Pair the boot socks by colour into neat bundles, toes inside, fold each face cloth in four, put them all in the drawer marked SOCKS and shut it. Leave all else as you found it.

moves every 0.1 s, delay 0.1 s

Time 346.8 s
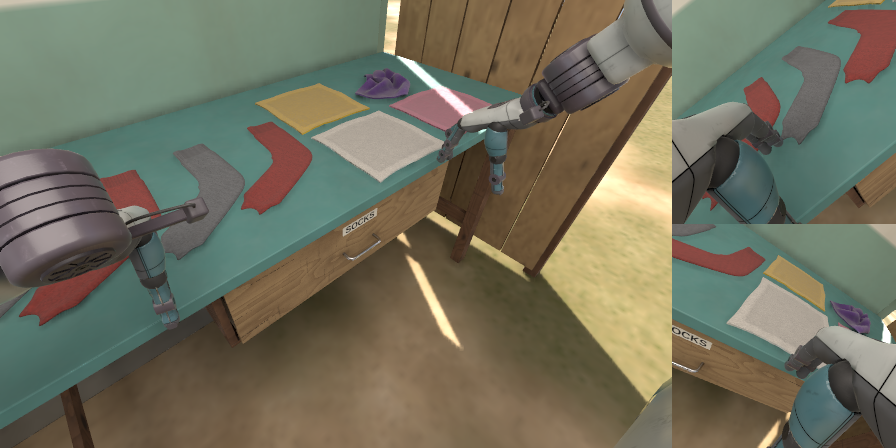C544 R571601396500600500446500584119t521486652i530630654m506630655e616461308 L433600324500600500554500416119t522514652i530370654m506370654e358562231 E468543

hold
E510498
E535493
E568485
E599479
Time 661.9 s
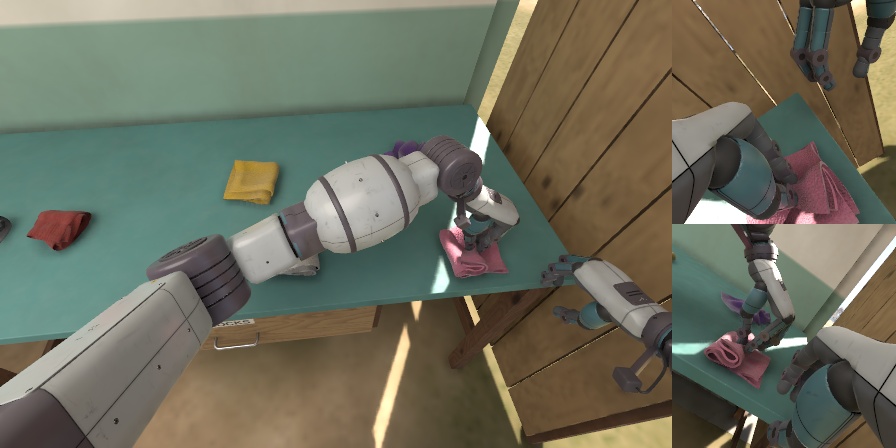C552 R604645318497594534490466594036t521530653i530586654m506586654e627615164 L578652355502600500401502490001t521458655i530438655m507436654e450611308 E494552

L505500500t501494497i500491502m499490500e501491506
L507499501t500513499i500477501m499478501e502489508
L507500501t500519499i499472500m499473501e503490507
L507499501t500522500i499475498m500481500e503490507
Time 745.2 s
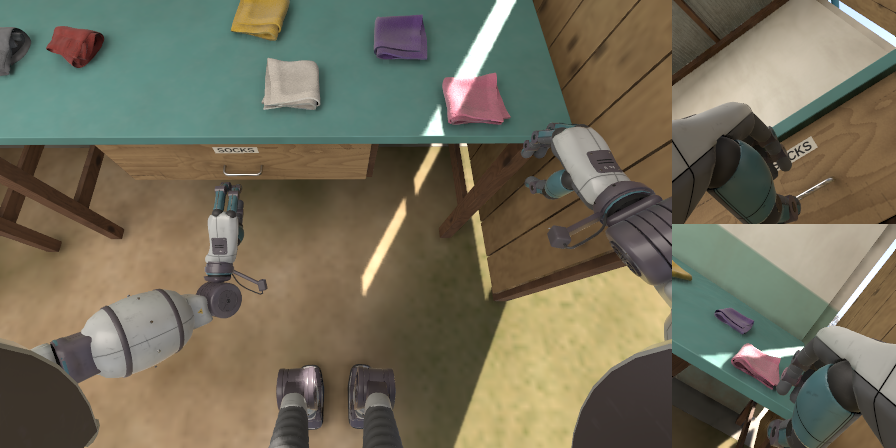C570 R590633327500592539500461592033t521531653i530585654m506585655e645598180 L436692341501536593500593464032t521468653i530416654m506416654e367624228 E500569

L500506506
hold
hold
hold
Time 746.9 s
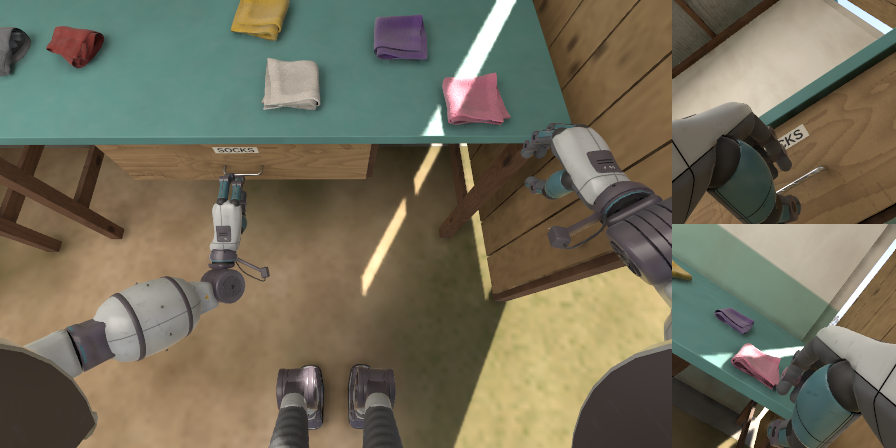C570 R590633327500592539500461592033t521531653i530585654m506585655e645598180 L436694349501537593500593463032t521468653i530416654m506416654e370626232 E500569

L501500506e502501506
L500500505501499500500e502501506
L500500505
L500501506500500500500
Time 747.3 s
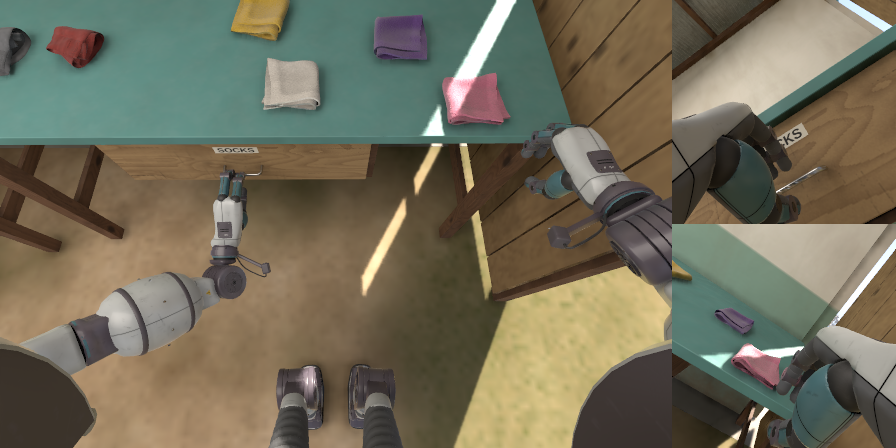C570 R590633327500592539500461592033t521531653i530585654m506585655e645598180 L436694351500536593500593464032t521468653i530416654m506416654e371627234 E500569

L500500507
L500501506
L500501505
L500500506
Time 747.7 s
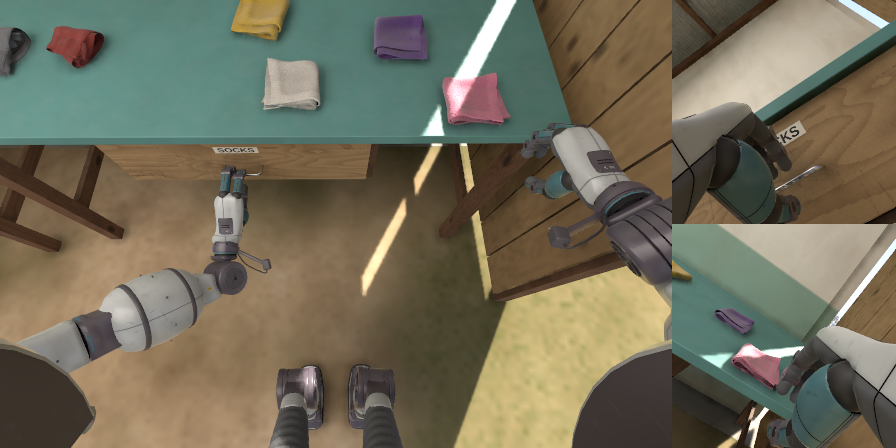C570 R590633327500592539500461592033t521531653i530585654m506585655e645598180 L436695354500536593500593464032t521468653i530416654m506416654e372627235 E500569

L500500506
L500500506
L500501505
L500500505
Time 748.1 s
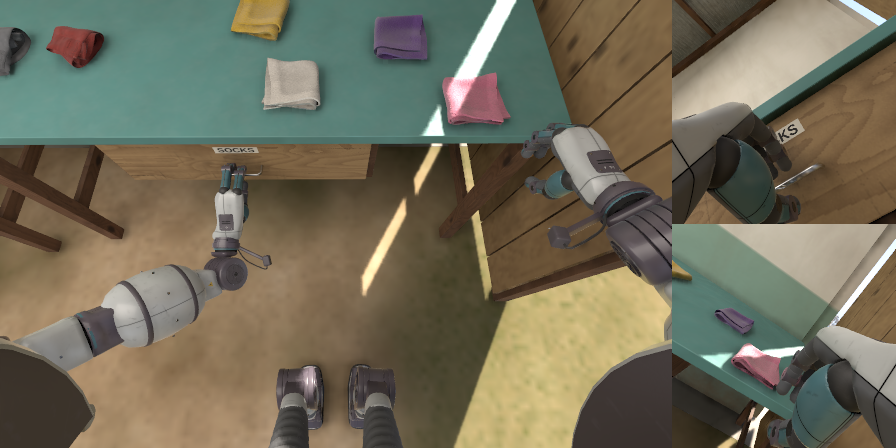C570 R590633327500592539500461592033t521531653i530585654m506585655e645598180 L436695356500536593500593464032t521468653i530416654m506416654e373628236 E500569

L500500505
L500500504
hold
hold
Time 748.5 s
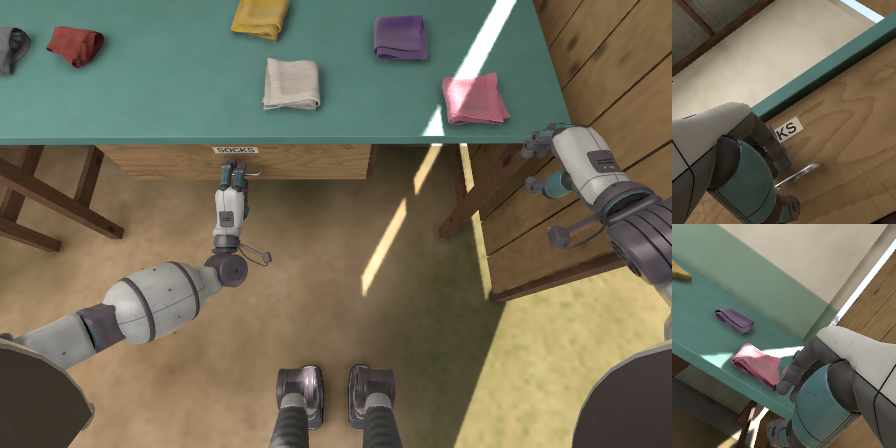C570 R590633327500592539500461592033t521531653i530585654m506585655e645598180 L436695358500536593500593464032t521468653i530416654m506416654e373628237 E500569

hold
Lt500496500i500503500m500503500
L500500501t500494500i500504500m500504500
Li500504500m500504500
Lt500495500i500504500m500504500
Lt500496500i500504500m500504500
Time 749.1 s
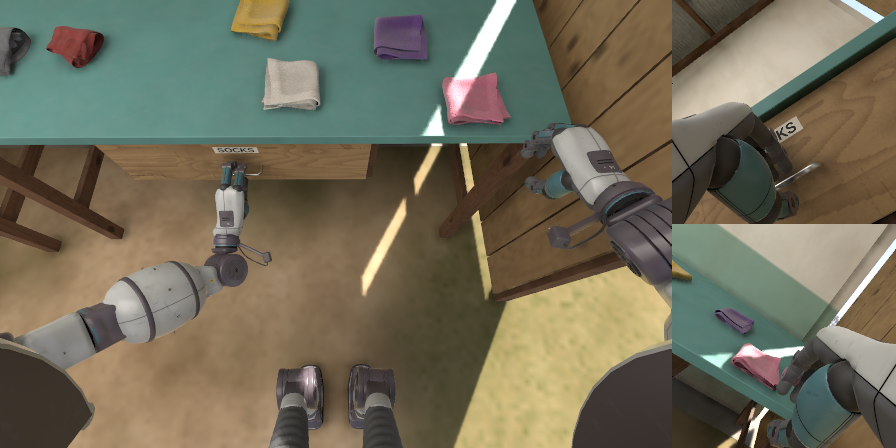C570 R590633327500592539500461592033t521531653i530585654m506585655e645598180 L436695358500536593500593464023t522463653i530420654m506420654e373628237 E500569

Lt500496500i500504500m500504500
Lt500496500i500505500m500505500
Lt500496500i500505500m500504500
Lt500495500i500505500m500505500
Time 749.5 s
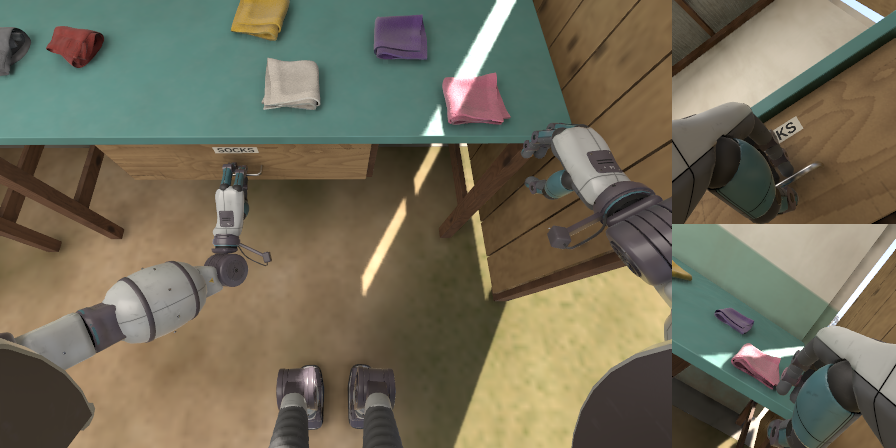C570 R590633327500592539500461592033t521531653i530585654m506585655e645598180 L436695358500536593500593464013t522458653i530425655m506425654e373628237 E500569

Lt500495500i500505500m500505500
Lt500495500i500505500m500505500
Lt500499500i500501500m500501500
Lt501489496i500507497m500503498
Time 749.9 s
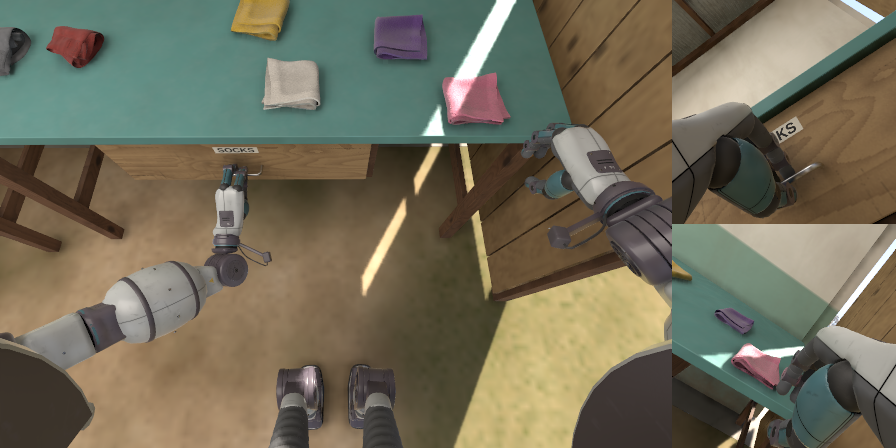C570 R590633327500592539500461592033t521531653i530585654m506585655e645598180 L436695358500536593500593464005t522454654i530429655m506429655e373628237 E500569

Lt502477491i500514494m501507496
Lt503470486i499520491m501510494
Lt503471487i499519492m501510495
Li499520492
Lm500510496
L500500500
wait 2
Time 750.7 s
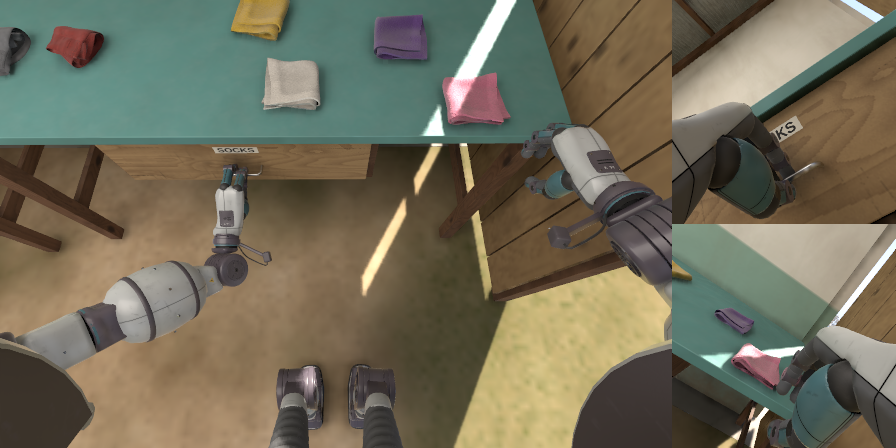C570 R590633327500592539500461592033t521531653i530585654m506585655e645598180 L436695358500536593500593464001t522452652i530431654m506430654e373628238 E500569

hold
L500500501
hold
hold
L500500501
L500500502
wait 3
L500500501
L500500499
L500500496
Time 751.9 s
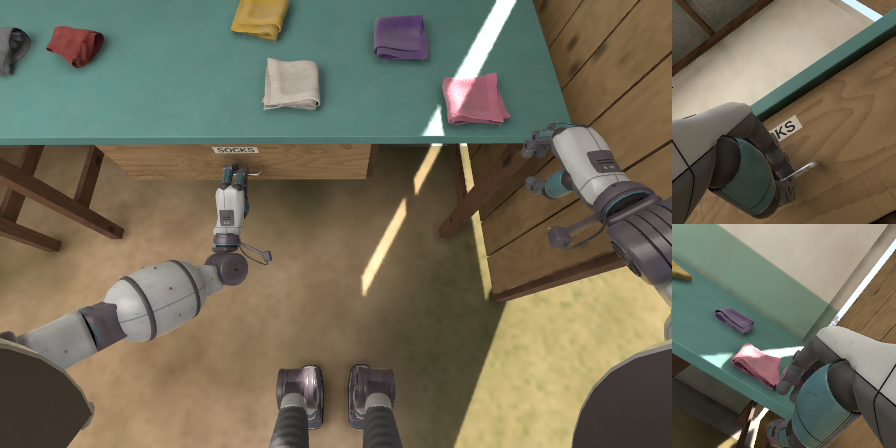C570 R590633327500592539500461592033t521531653i530585654m506585655e645598180 L436695359500536593500593464000t522451652i530431654m506431654e374628238 E500569

L501500494
L501500491
L501500488
L501500485
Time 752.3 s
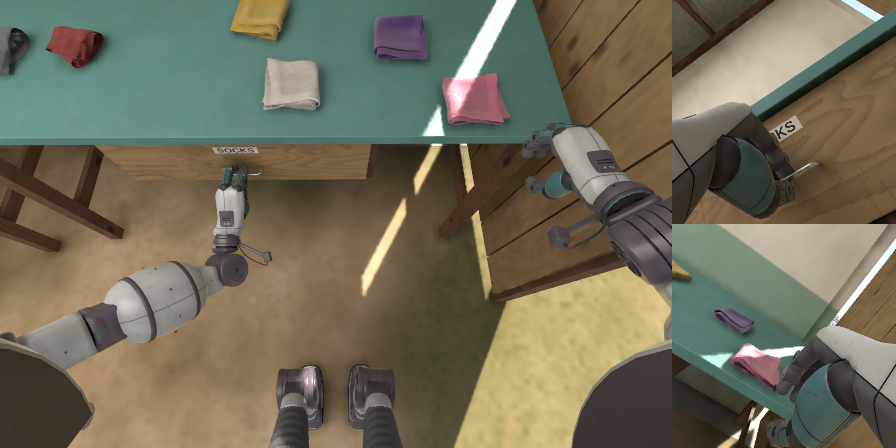C570 R590633327500592539500461592033t521531653i530585654m506585655e645598180 L436695358500536593500593464001t522451652i530430655m506430655e374628237 E500569

L501500481
L501499477
L500499475
L500500474
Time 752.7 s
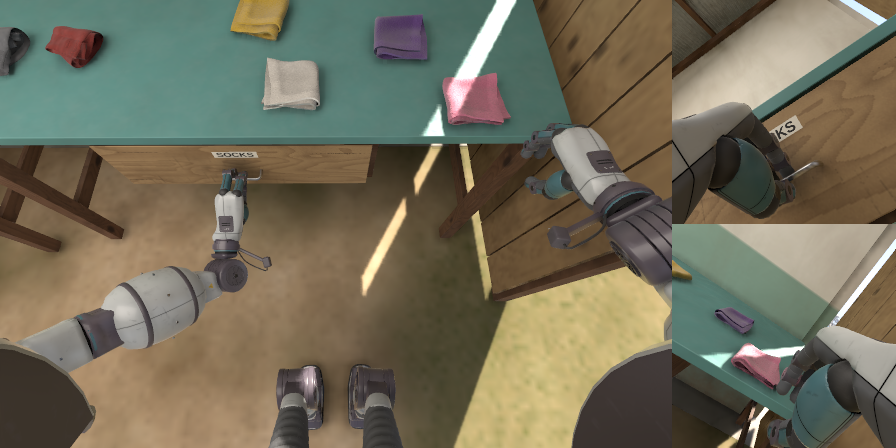C570 R590633326500592539500461592033t521531653i530585654m506585655e645598180 L436695353500536593500593464001t522451652i530430655m506429655e372627234 E500569

L500500473
L500499471
L500500469
L500500468
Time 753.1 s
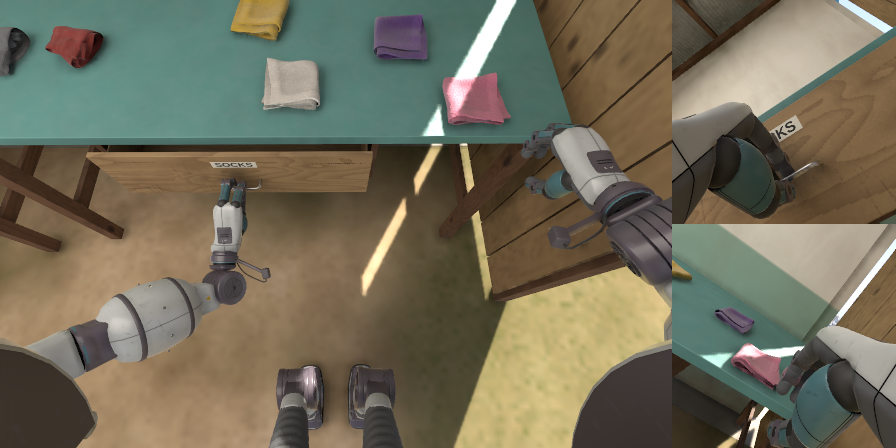C570 R590633326500592539500461592033t521531653i530585654m506585655e645598180 L436695345500536593500593464001t522451652i530430655m506429655e370626230 E500569

L500499469
L500500469
L500500469
L500499468
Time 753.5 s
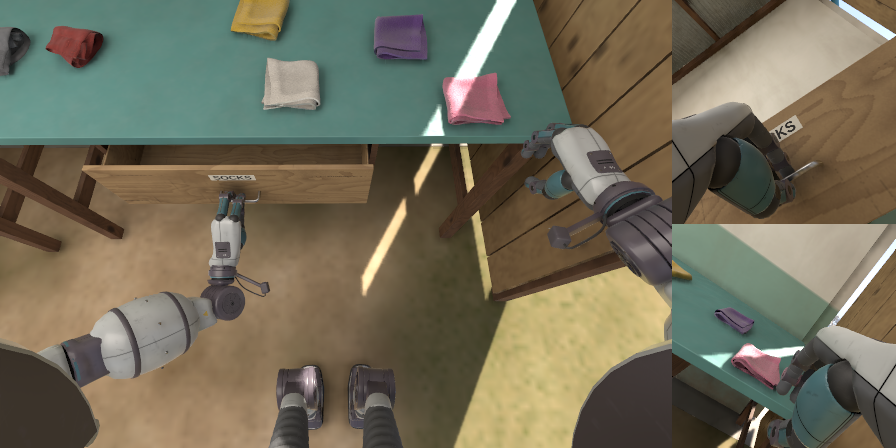C570 R590633326500592539500461592033t521531653i530585654m506585655e645598180 L436695336500536593500593464001t522451652i530430655m506429655e368625225 E500569

L500499468
L499500469
L499500469
L500499469
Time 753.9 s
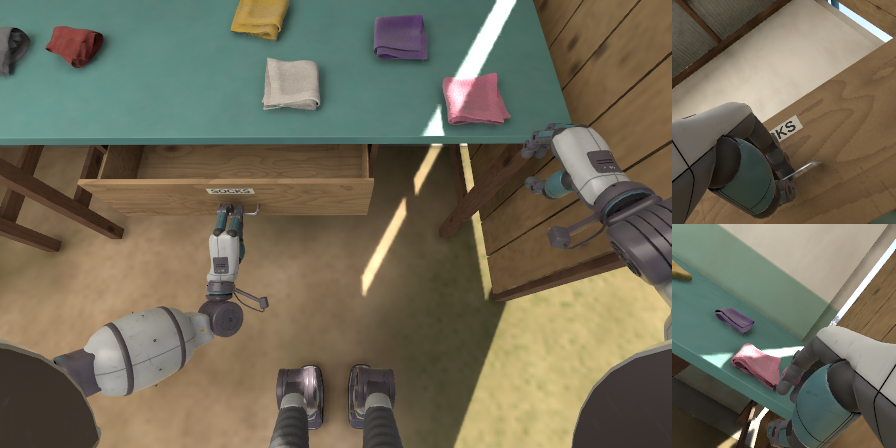C570 R590633326500592539500461592033t521531653i530585654m506585655e645598180 L436695328500536593500593464001t522451652i530430655m506429655e367624222 E500569

L499499468
L499500469
L499500470
L499499472
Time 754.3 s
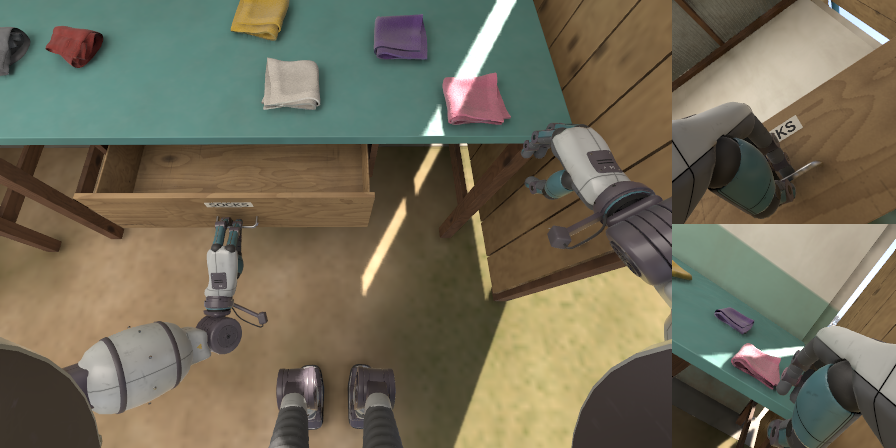C570 R590633326500592539500461592033t521531653i530585654m506585655e645598180 L436695318500536593500593464001t522451652i530430655m506429655e365622216 E500569

L499499473
L499500477
L499500479
L499499482
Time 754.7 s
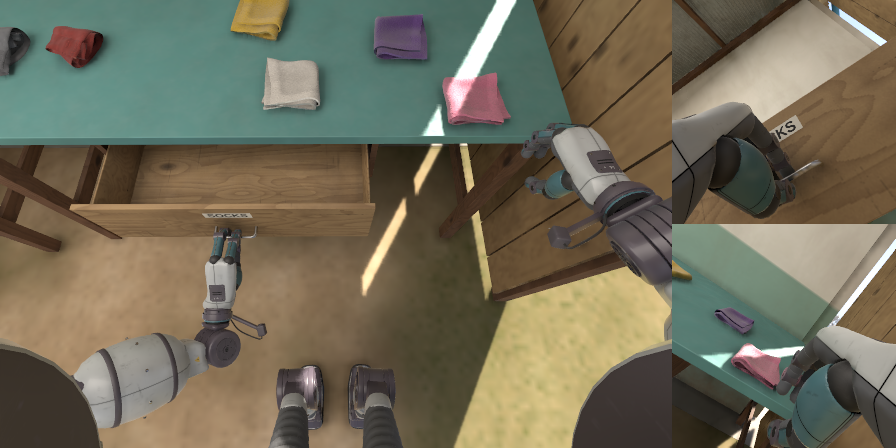C570 R590633326500592539500461592033t521531653i530585654m506585655e645598180 L436695313500536593500593464001t522451652i530430655m506429655e365622214 E500569

L499499484
hold
L499500489
hold
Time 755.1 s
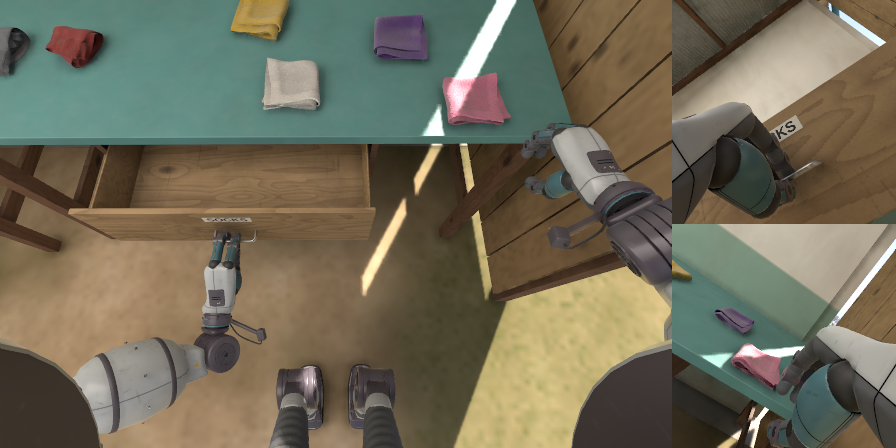C570 R590633326500592539500461592033t521531653i530585654m506585655e645598180 L436695311500536593500593464001t522451652i530430655m506429655e364621213 E500569

hold
L499499489
L499499486
L499499484
L499499484
L499500484
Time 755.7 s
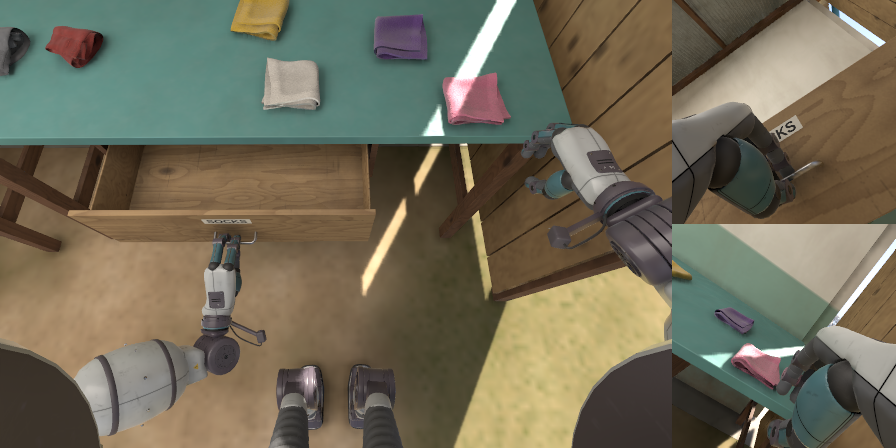C570 R590633326500592539500461592033t521531653i530585654m506585655e645598180 L436695309500536593500593464001t522451652i530430655m506429655e364621212 E500569

L499500484
L499499484
L499499484
L499499484
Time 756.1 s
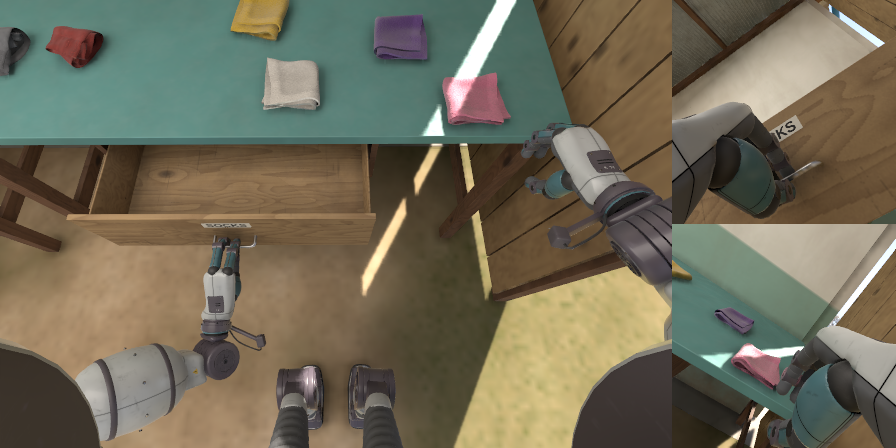C570 R590633326500592539500461592033t521531653i530585654m506585655e645598180 L436695307500536593500593464001t522451652i530430655m506429655e364621211 E500569

L499499484
L499499484
L499499484
L499499484
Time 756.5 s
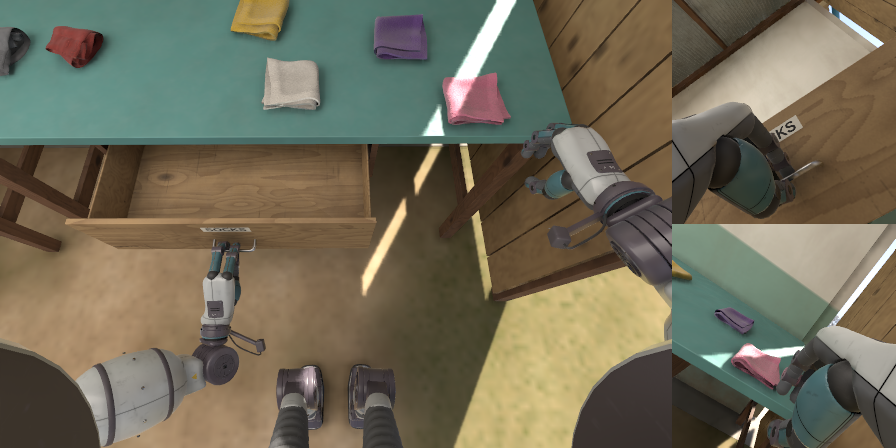C570 R590633326500592539500461592033t521531653i530585654m506585655e645598180 L436695304500536593500593464001t522451652i530430655m506429655e364620210 E500569

L499499484
L499499484
L499499484
L499499484
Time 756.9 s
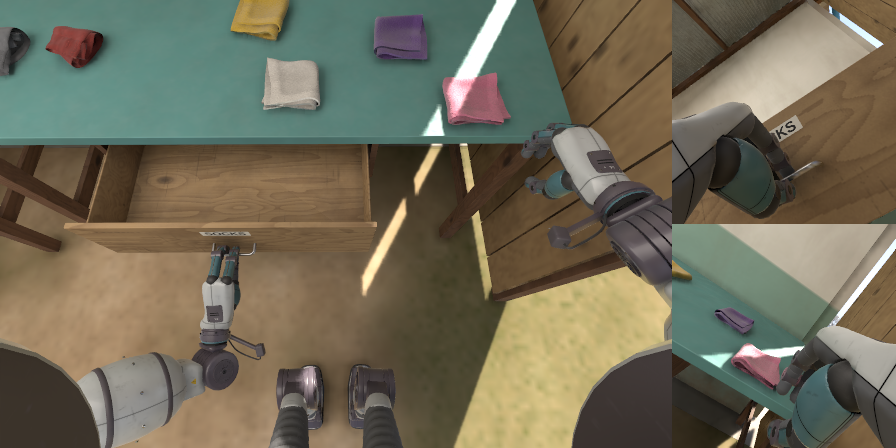C570 R590633326500592539500461592033t521531653i530585654m506585655e645598180 L437695302500536593500593464001t522451652i530430655m506429655e364620209 E500569

L499499484
L499499484
L499499484
L498499484
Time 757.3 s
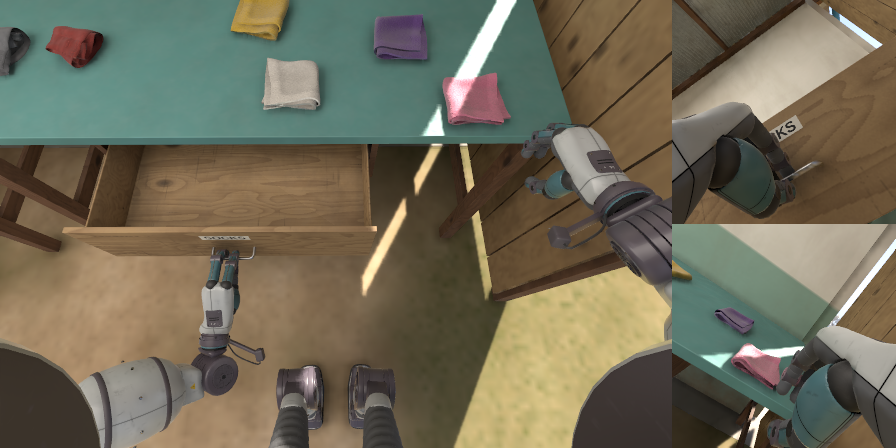C570 R590633326500592539500461592033t521531653i530585654m506585655e645598180 L437695299500536593500593464001t522451652i530430655m506429655e363620208 E500569

L498499484
L499499484
L499500484
L499500484
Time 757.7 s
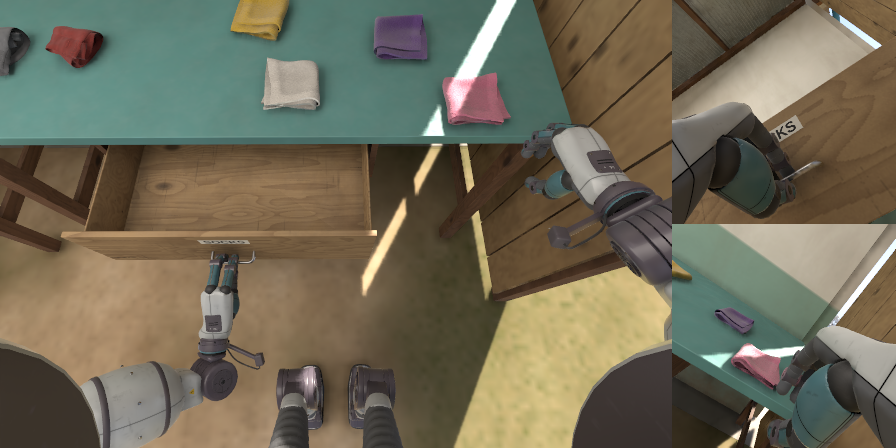C570 R590633326500592539500461592033t521531653i530585654m506585655e645598180 L437695297500536593500593464001t522451652i530430655m506429655e363619206 E500569

L498499483
L499499483
L499499484
L499499484
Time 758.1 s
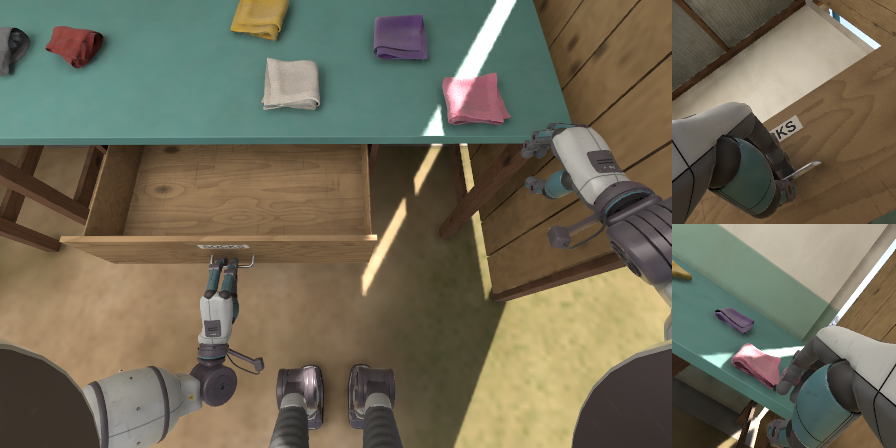C570 R590633326500592539500461592033t521531653i530585654m506585655e645598180 L437695294500536593500593464001t522451652i530430655m506429655e363619205 E500569

L499499484
L499499484
L499499484
L499500484
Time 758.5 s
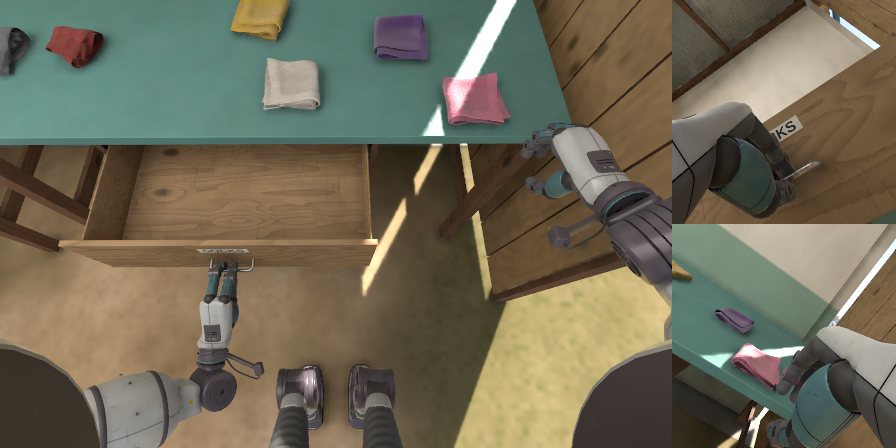C570 R590633326500592539500461592033t521531653i530585654m506585655e645598180 L437695292500536593500593464001t522451652i530430655m506429655e363619204 E500569

L499500483
L499499483
L499499483
L499499484
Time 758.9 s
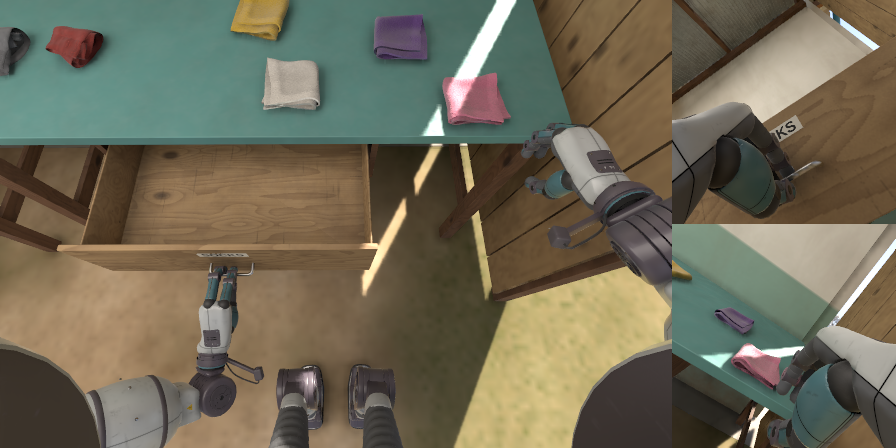C570 R590633326500592539500461592033t521531653i530585654m506585655e645598180 L437695289500536593500593464001t522451652i530430655m506429655e363618203 E500569

L498499484
L498499484
L499499484500499500500
L499499484
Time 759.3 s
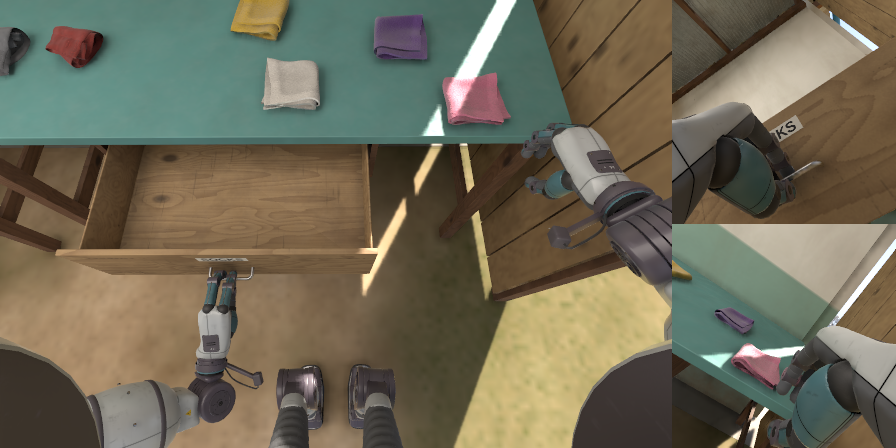C570 R590633326500592539500461592033t521531653i530585654m506585655e645598180 L436695287500536593500593464001t522451652i530430655m506429655e363618202 E500569

L499500484
L499500484
L499499483
L498499483
